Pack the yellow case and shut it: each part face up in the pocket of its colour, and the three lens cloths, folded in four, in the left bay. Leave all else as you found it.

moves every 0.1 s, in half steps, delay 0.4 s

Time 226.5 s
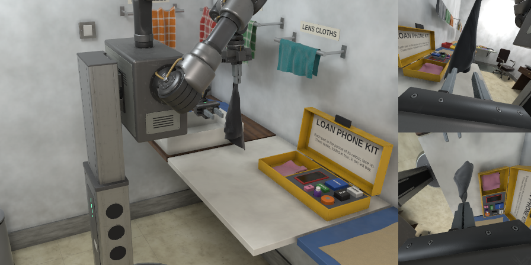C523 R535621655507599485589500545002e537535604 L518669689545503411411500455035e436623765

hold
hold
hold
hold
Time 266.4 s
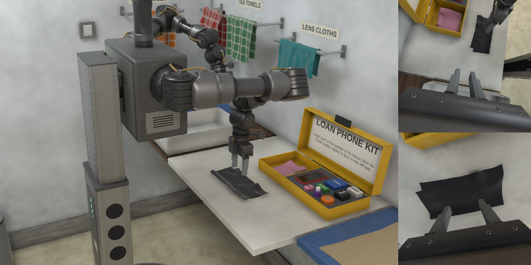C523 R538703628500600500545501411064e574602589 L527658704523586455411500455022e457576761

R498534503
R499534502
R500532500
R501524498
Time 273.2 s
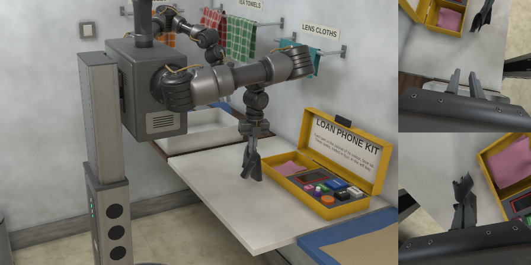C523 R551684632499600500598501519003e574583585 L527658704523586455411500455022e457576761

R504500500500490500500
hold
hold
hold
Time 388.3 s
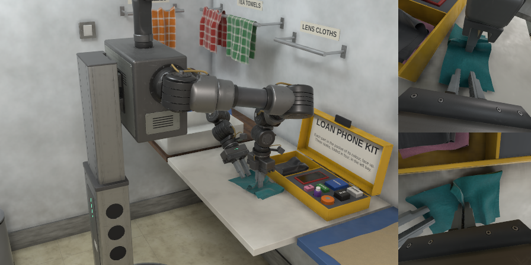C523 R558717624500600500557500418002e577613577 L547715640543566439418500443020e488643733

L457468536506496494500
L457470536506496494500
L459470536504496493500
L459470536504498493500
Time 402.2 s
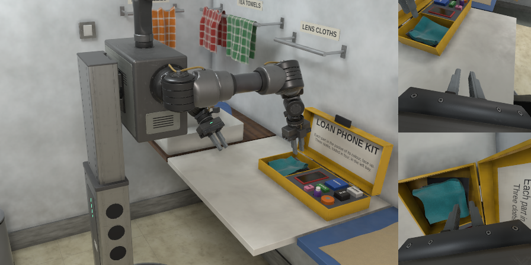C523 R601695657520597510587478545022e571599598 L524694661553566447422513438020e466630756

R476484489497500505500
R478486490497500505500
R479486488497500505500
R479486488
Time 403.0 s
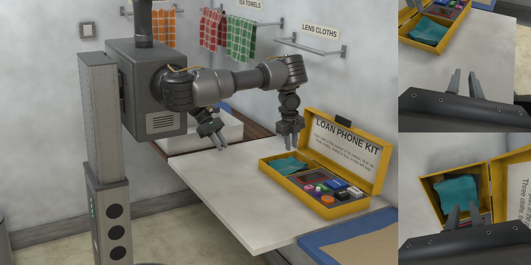C523 R592689653514599507588484545022e572593594 L524694661553566447422513438020e466630756

R498498499
hold
hold
R502492497498506503540
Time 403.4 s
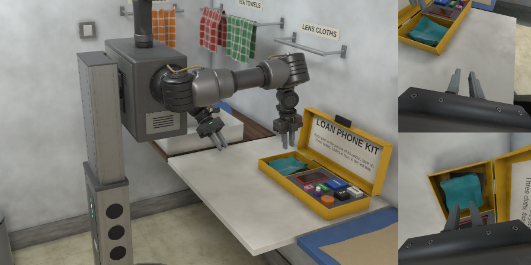C523 R589687651512599507588486545022e573591592 L524694661553566447422513438020e466630756

R504482493499514506540
R506470490501524510540
R506462485500530512540
R507458483502532513540
R508460482502532513540
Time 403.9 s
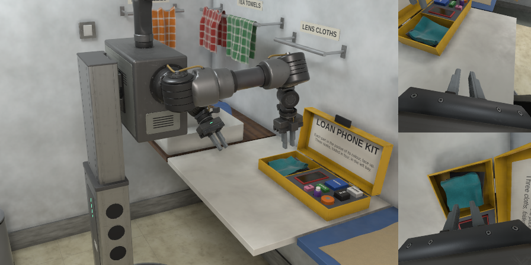C523 R589685650511599506590488543032e573591592 L524694661553566447422513438020e466630756

R511464481500532512528
R511466481501532510500
R513470482503534504500
R513474482504536500500
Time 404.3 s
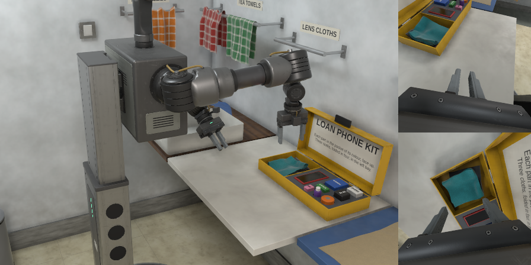C523 R591678648504600505597495523089e574588589 L524694661553566447422513438020e466630756

R513478482504534497500e504478472
R514478480504534497500e503476470
R514478480504534497500
R514480480504534497500
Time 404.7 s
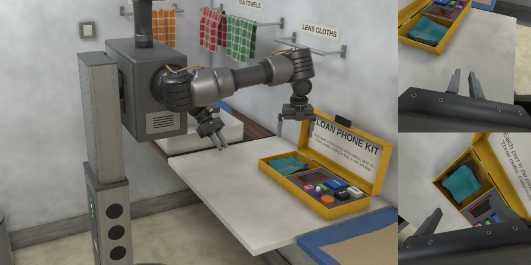C523 R593671644500600506600500500110e575585584 L524694661553566447422513438020e466630756

R515480481504534497500
R516480479505534498500e502484471
R514480478505534498500e500478475
R514480478504534497500e499478477
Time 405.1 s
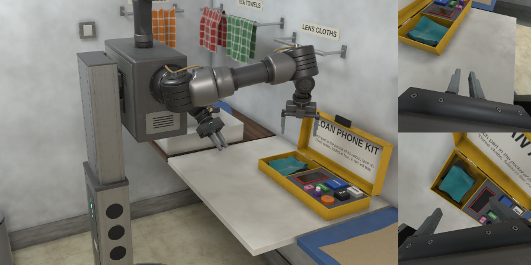C523 R596667640504600509597499475110e576582578 L524694661553566447422513438020e466630756

R514480480504534497500
R514480478504534497500
R514480478504534497500
R514478478504534497500e497484480
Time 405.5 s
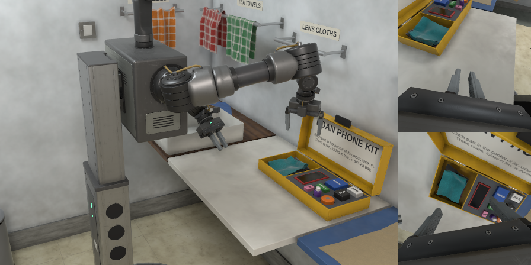C523 R599663636508599511588499453110e576579572 L524694661553566447422513438020e466630756

R514478478504534497500e495474481
R514480478504532497500e496480482
R514480480504534497500e498486483
R514482478504534497500e498490483
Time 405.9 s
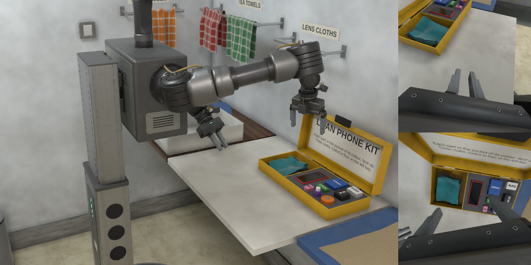C523 R602659631512599511574499433110e577577567 L524694661553566447422513438020e465630756

R512484484504526497500e497488489
R510488487503518499500e496488491
hold
R501496498500504500500
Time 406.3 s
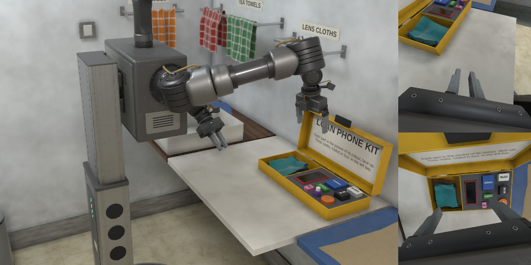C523 R605655627517598511555500417110e576573564 L524694661553566447422513438020e465630756

hold
hold
hold
R510492503503500495500
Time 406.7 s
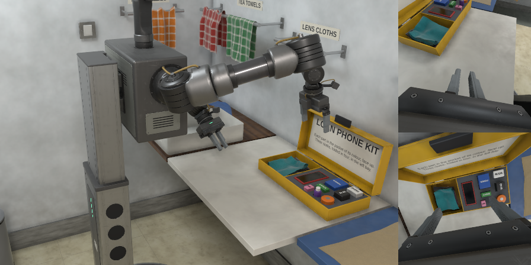C523 R607653625518598510546501411110e575571562 L524694661553566447422513438020e466630756

R522484510507500488500
R537474516511500481500
R543468517511500476500
R548464520513500473500
R549466523513500473500
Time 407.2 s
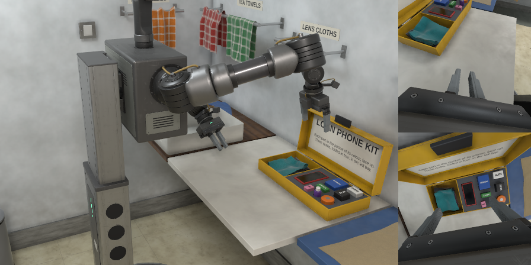C523 R608652625521597511545501411110e575570562 L524694661553566447422513438020e466630756

R551476524513500477500
R552488522510500483500
R552504522508500486500
R548516525504500489500
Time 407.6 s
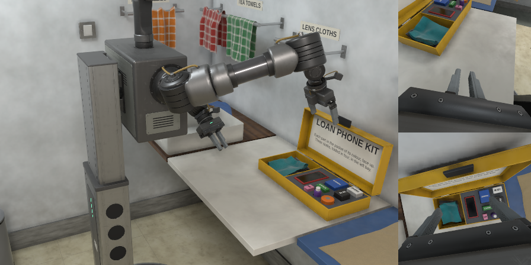C523 R617645629537591519546500411110e575569560 L524694661553566447422513438020e466630756

R541516521503500490500
R528512516
R515504506
hold
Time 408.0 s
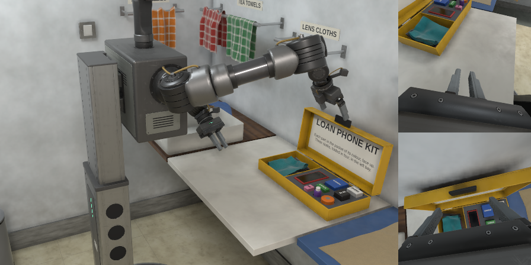C523 R627644634547585525546501411110e576571560 L524694661553566447422513438020e466630756

hold
hold
hold
R503508502
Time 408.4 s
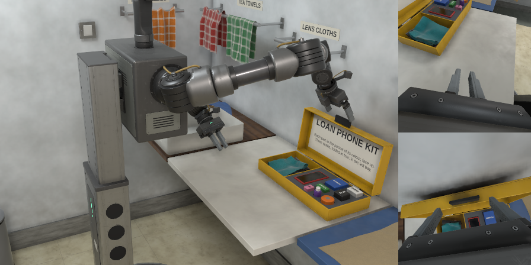C523 R632646637549583525546500411110e576574564 L524694661553566447422513438020e466630756

R509516505
R514526508
R517532510
R516528509e502514517
R512520507
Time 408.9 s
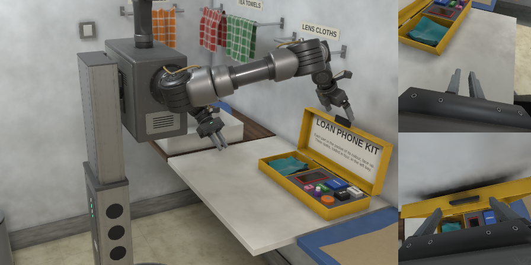C523 R633646637550583525546500411110e576574564 L524694661553566447422513438020e466630756

hold
hold
hold
hold
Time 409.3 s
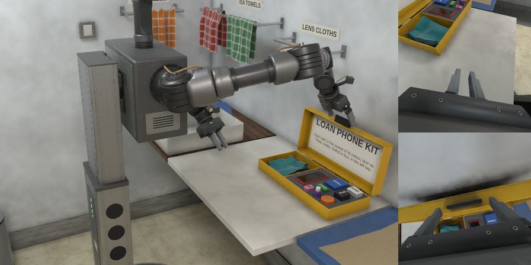C523 R636652639549583525546500411110e577578567 L524694661553566447422513438020e466630756

R500500500501500498496
hold
hold
R501500498500500500496
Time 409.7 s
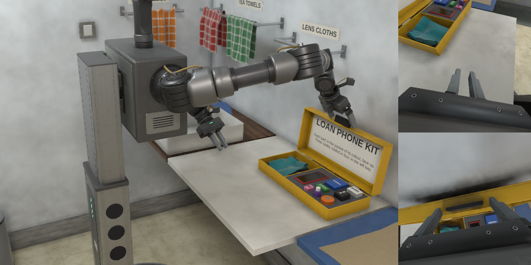C523 R636653639550583525546500411110e577579568 L524694661553566447422513438020e466630756

hold
R500500500500500500496
hold
R500500500500500500496
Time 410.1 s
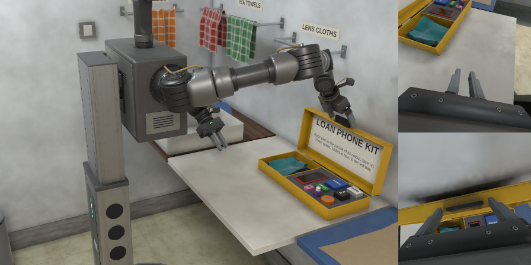C523 R636653639550583526546500411102e577579567 L524694661553566447422513438020e466630756

hold
R500500500500500500496
hold
R500500500500500500496
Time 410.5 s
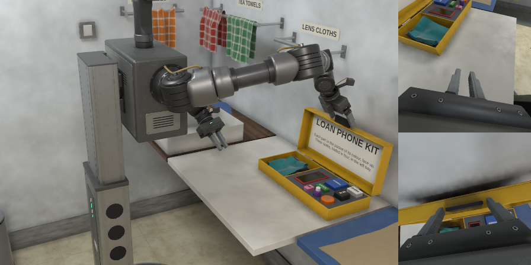C523 R637653639550583526546500411094e577579567 L524694661553566447422513438020e466630756

hold
R498498499500500500496
hold
R500498500500500500496
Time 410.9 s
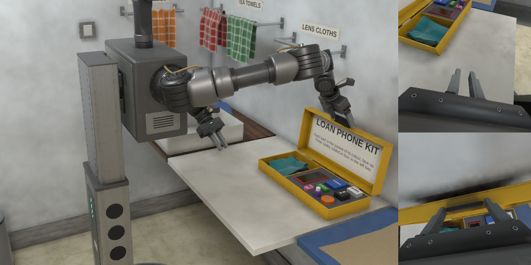C523 R637653639550583526546500411086e577579567 L524694661553566447422513438020e466630756

R500500500
R500500500500500500496
hold
hold
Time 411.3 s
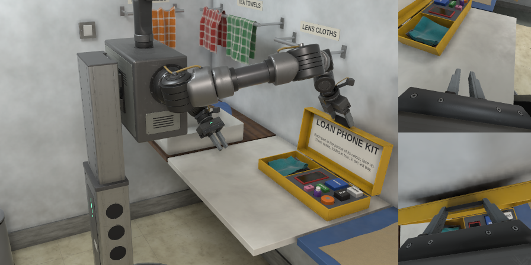C523 R636653639550583526546500411080e577579567 L524694661553566447422513438020e466630756

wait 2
R495500497
R488498493
R478498490
R471498486
R469498485
R471500486
R471500486
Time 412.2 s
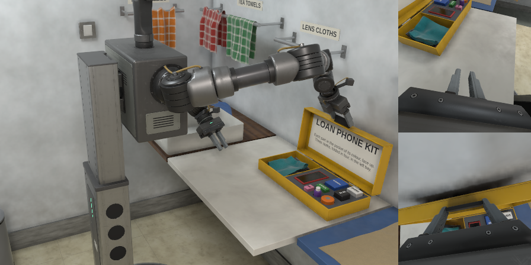C523 R636653639551582526546500411080e577578566 L524694661553566447422513438020e466630756

R469500485
R471502486
R473502487
R476502489
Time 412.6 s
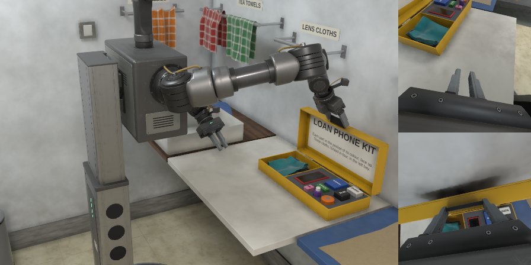C523 R630653636551582526545500411080e577577562 L524694661553566447422513438020e466630756

R482502492502498501500
hold
hold
hold
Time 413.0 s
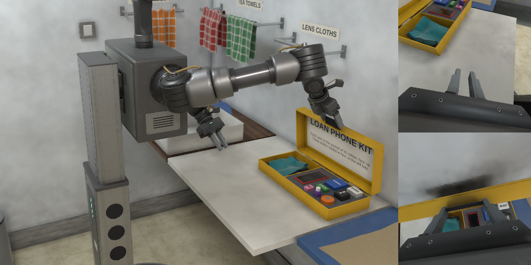C523 R625653633551582526545500411080e577576558 L524694661553566447422513438020e466630756

R490502494
R480504491
R468508484
R461512480502500501500e499496481
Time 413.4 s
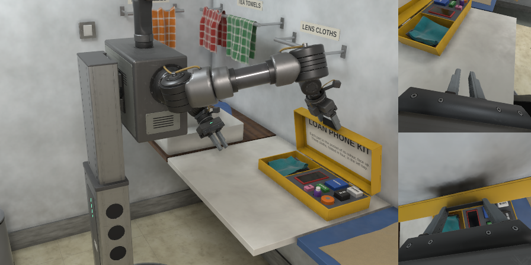C523 R623653632551582526546500411080e577576557 L524694661553566447422513438020e466630756

R457514478
R459516479
R461518480
R461520480
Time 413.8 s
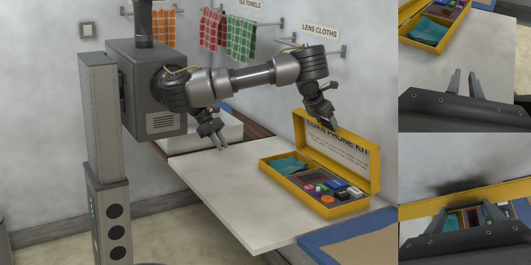C523 R619654630551582526546500411080e577576555 L524694661553566447422513438020e466630756

R461524480
R462524481502500501500
R462526481
R464528482
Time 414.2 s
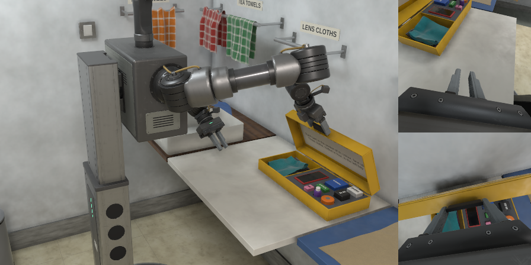C523 R611657626552581526545500411080e577576551 L524694661553566447422513438020e465630756

R466530483
R468532484
R469534485500500500500e503516499
R471536486e503518502
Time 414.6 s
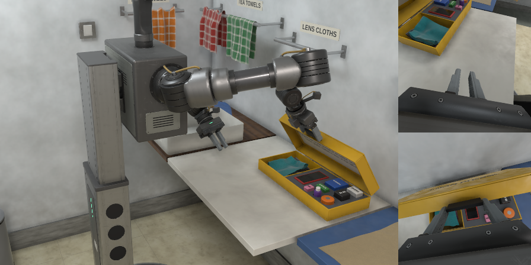C523 R603662622552581527545500411080e577579549 L524694661553566447422513438020e465630756

R471538486502498501500e503520502
R475540488e504526500
R476540489
R478542490502500501500
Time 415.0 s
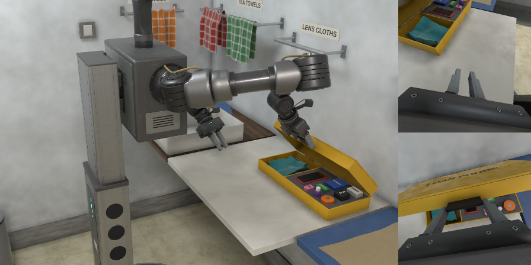C523 R596668619552581527545500411080e578582549 L524694661553566447422513438020e466630756

R480542491
R480544491
R483544493
R485546494
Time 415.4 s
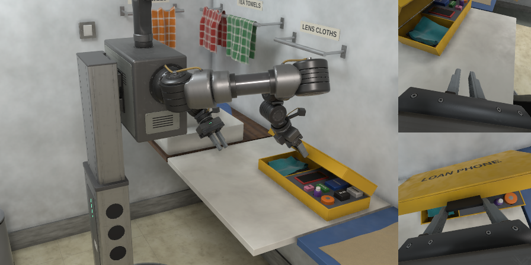C523 R590675616553581527546500411080e579586550 L524694661553566447422514438020e466630756

R487546495
R489546496503500499500
R492546498
R495546497
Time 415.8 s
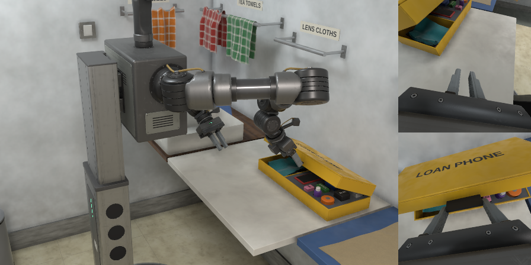C523 R586684613553581527545500411080e580593551 L524694661553566447422513438020e466630756

R497536498502500501500
R500526500e498518492
R502514501e499506493
Re498500495
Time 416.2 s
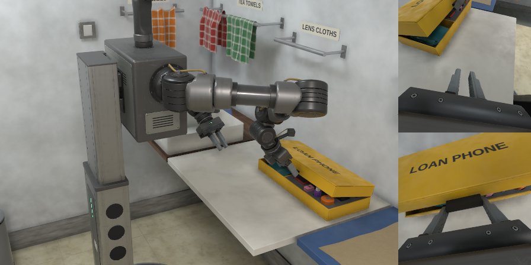C523 R583693612554580527546500411080e580602550 L524694661553566447422514438020e466630756

hold
hold
hold
R503500502500500500492
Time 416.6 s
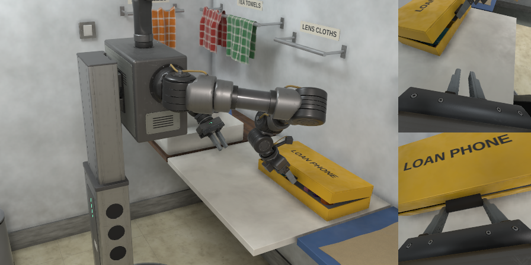C523 R582699611554580527545500411080e579607550 L524694661553566447422513438020e466630756

R501502503
R501506503
R499510502
R498510499
R498512499
R498512499
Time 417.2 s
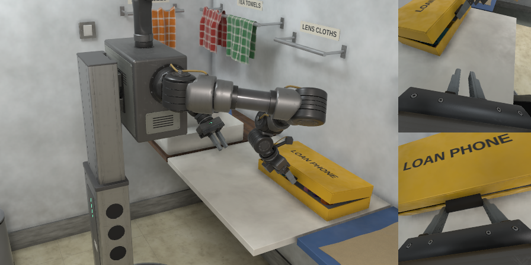C523 R582699611553580527546500411080e579607550 L524694661553566447422513438020e466630756

R498512499
R498510499
hold
R499506502501500503500
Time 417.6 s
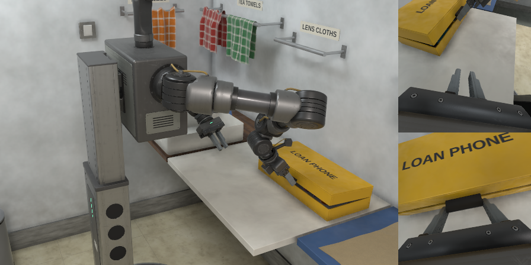C523 R582701611554579528546500411080e579610549 L524694661553566447422513438020e466630756

R499504502
hold
hold
R499504502502500501490
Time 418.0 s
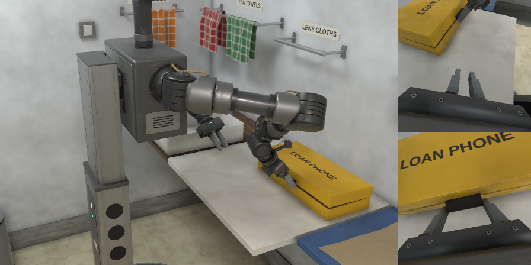C523 R581703611554579528546500411080e579611549 L524694661553566447422513438020e466630756

R499506502
R499508502
R500508500
R500510500
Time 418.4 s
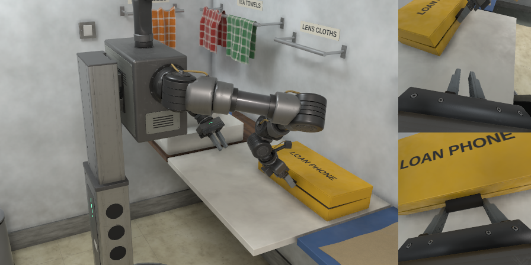C523 R581703611554580528546500411080e579611548 L524694661553566447422513438020e466630756

hold
hold
hold
hold
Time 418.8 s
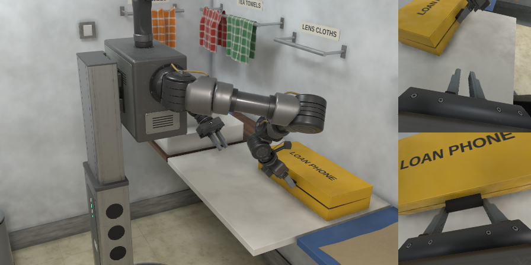C523 R581704611554579528546500411080e579612548 L524694661553566447422514438020e466630756

R500508500
hold
R500510500
R500512500
hold
R500510500
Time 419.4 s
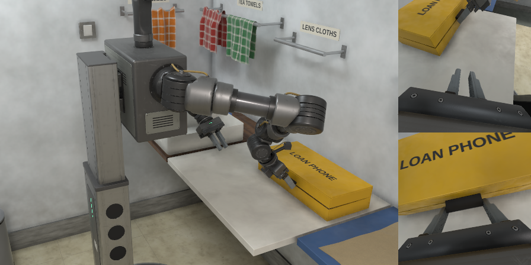C523 R581704611555579528546501411080e578612547 L524694661553566447422513438020e465630756

hold
hold
hold
R500508500
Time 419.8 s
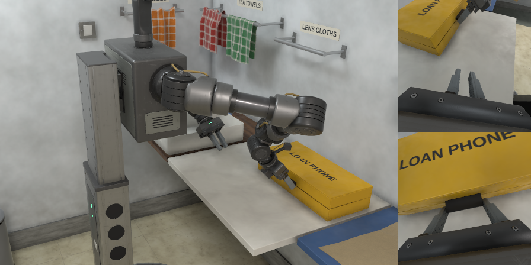C523 R581705611555579529545501411080e578613546 L524694661553566447422514438020e466630756

hold
R499510502
hold
R499510502
R500510500
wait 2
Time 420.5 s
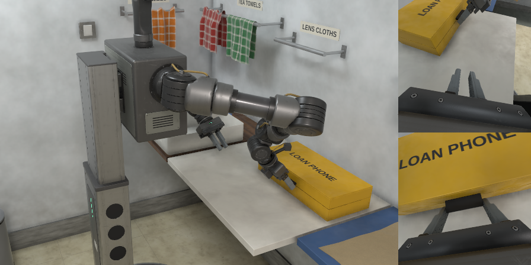C523 R581705611555579529546501411080e578613546 L524694661553566447422514438020e466630756

hold
R499510502
hold
R499512502
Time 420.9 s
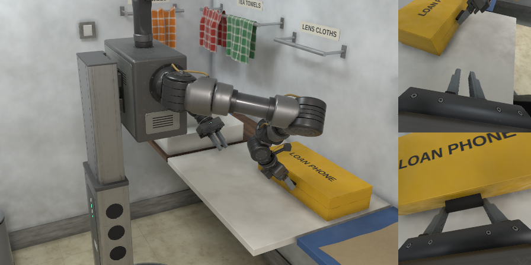C523 R581705611555579529545501411080e578614546 L524694661553566447422514438020e466630756

R499514502
hold
hold
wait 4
R497510501
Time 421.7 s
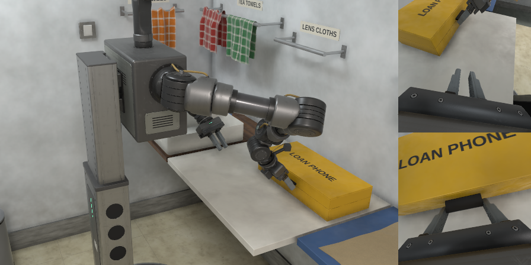C523 R581705611555579529545501411080e578614546 L524694661553566447422514438020e466630756

R497508501
R497504501
R497502501498498503500
R497498501
R497496501
hold
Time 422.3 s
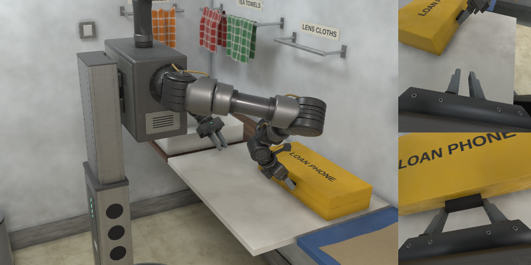C523 R581706611555579528545500411080e578614547 L524694661553566447422513438020e465630756

R497494501
hold
hold
R499494502500500500530 L498500499500500500540
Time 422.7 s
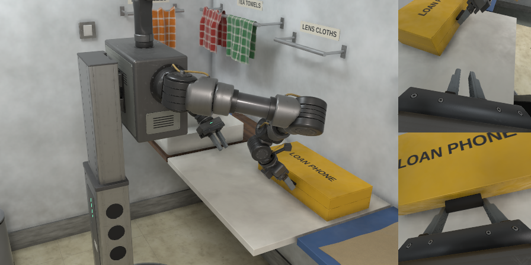C523 R581706611554580528546500411080e578613547 L524694661553566447422513438020e466630756

L498500499500500500540
L498500499500500500540
L499500502500500500540
R498502499 L500500500500500500540
L502500501500500500540
L500500500500500500535
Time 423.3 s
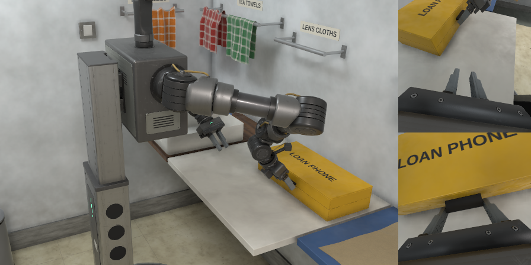C523 R581705611554580528545500411088e578613547 L524694660553566447422513438032e466630756

hold
hold
hold
hold
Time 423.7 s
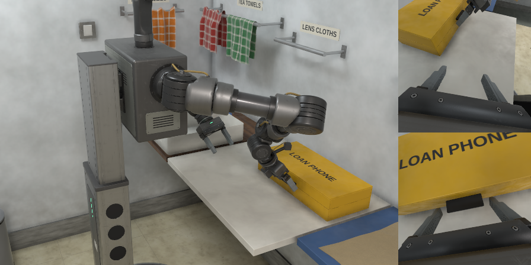C523 R581705611554580528546500411110e578613547 L524694661553566447422513438089e466630756

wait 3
R498498499
R493488496 L500492500
R484476491 L499484502
R475462488 L497474505e502476508
R468452484499500502500 L496468507e504468509
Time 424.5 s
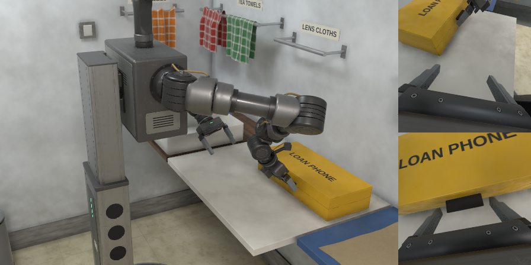C523 R581705611554580528546500411110e578613547 L524694661553566447422513438110e466630756

R467446481496500507500 L497466510502500501500e508460509
R471444482492500514500 L496466511503500504500
R474442481489500519500 L498466512501500507500
R475442479488500521500e497416501 L498466512502498508500
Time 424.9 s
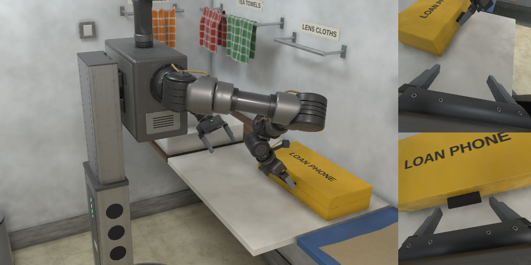C523 R578701609553580528546501411110e579610549 L524691661553566447422513438110e466627756

R473442478487500523500 L497464514502498508500
R475442479487500523500 L495464513502500508500
R474442481486500524500 L497466514502500508500
R476442482487500523500 L495466513502500508500
